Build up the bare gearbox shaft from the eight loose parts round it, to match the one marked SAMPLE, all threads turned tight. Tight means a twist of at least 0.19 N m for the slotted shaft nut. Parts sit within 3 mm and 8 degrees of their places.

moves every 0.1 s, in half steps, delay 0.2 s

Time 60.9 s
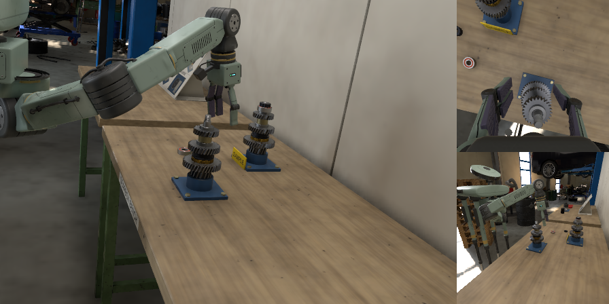C518 R509568554515598511558501418076e450545482

R457554587496488505500
R457554587496488505500
R457556587495488506500
R457554587495488506500
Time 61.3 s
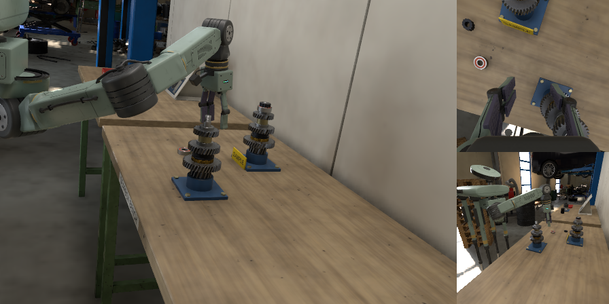C518 R502578575510599508564500424065e456546492

R459552585496488505500
R457554587496488505500
R456554585495488506500
R458554584495488506500
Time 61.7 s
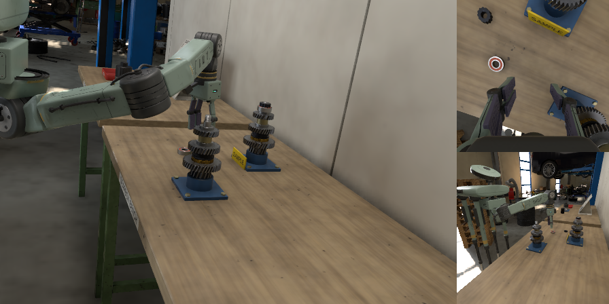C518 R493589592506600505571500429065e463549504

R459552583496488505500
R463548577495488504500
R468538561497490502500
R481524539498494501500
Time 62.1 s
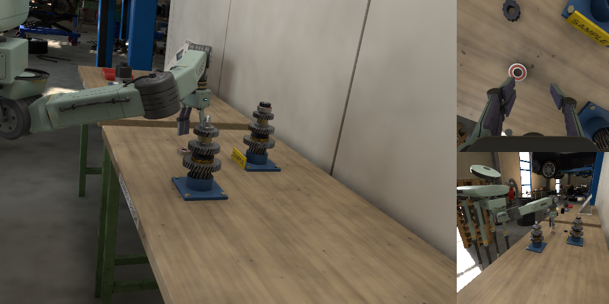C518 R485600610501600502576500436065e468553519

R492510516
hold
hold
R500500500
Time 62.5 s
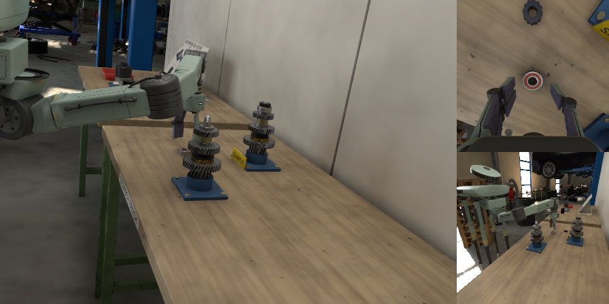C518 R481604617500600500579500438065e469555528

R500502500
R500512500
R500524500
R500538500
R500542500500500500489
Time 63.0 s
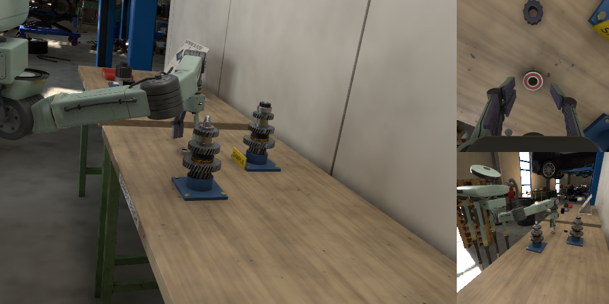C518 R481605617500600500579500438065e469556528

R500536500
R500524500
R500512500
hold
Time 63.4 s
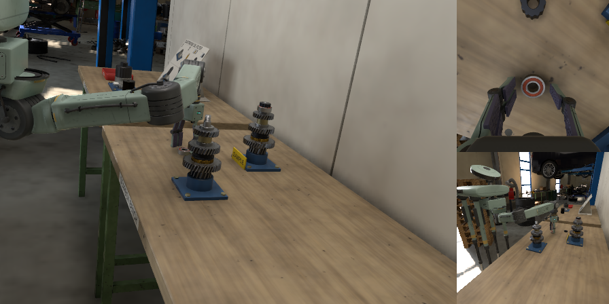C518 R481613617500600500579500438061e470559527

hold
R500500500500500500479
hold
hold
hold
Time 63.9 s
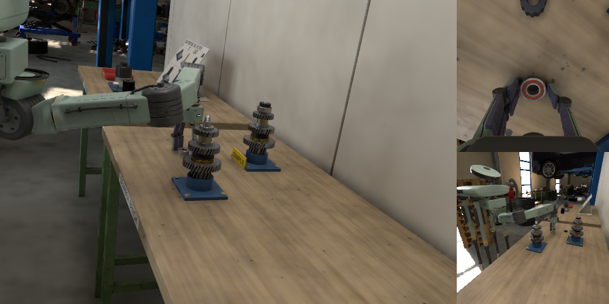C518 R481614617500600500579500438054e470560527

hold
hold
hold
hold
